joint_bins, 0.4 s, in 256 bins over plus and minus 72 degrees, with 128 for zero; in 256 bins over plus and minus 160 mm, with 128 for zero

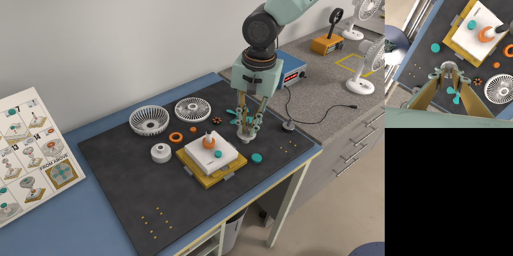R joints 65 36 107 0 38 87, 346 -664 75, 0 0 -100, 48 -88 -1, 24. Torso joints 53. Camera 850 -235 689, -40 -60 -69, -82 57 -2

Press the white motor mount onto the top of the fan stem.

128 128 129 129 127 127 0 128
